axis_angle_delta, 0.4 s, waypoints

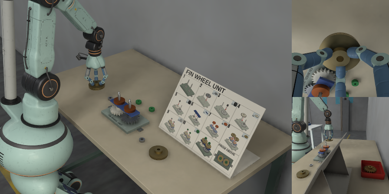R 272 65 969, 0 1 -100, 100 0 0, 28, tips 0 -23 146, 20 10 146, -17 11 146. Base. Camera -530 -1317 1883, 53 66 -54, 78 -62 1

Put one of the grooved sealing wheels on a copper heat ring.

position: 2.3 -15.7 4.8; rotation: -0.96 0.29 -0.03 0.5; gripper: 1.3; thumb: 0.0 1.5 -0.6; index: -2.1 -1.0 -1.1; middle: 1.8 -1.2 -1.0
base: 0.0 0.0 0.0
